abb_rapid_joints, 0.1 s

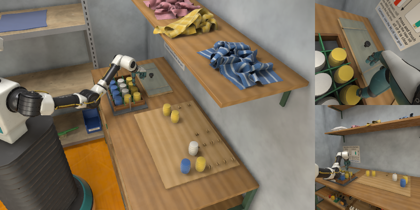R joints 60 16 60 10 -81 -2, 684 -387 117, 0 -1 -100, 99 -12 0, 76, tips 15 1 124, 24 92 126, 6 92 125, -10 40 66, -21 39 60. Torso joints 320. Base. Camera -551 -1086 1116, 69 31 -65, 41 -91 0
MoveAbsJ [60.1,16.2,60.0,10.5,-80.6,-2.4], vmax, fine, tool0;
g_MoveTo 76.3;
Set_thumb [15.1,0.8,124.4];
Set_index [24.1,91.9,125.6];
Set_middle [5.9,92.3,125.4];
Set_ring [-9.8,40.2,66.0];
Set_little [-21.4,38.7,59.6];
Set_torso [319.5];
Set_base [0.0,0.0,0.0];

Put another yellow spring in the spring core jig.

MoveAbsJ [57.6,22.1,62.7,13.0,-81.3,0.6], vmax, fine, tool0;
g_MoveTo 76.7;
Set_thumb [15.2,0.9,124.5];
Set_middle [5.8,92.4,125.4];
Set_ring [-9.9,40.0,65.3];
Set_little [-21.2,38.7,59.7];
Set_base [-0.1,0.1,0.0];
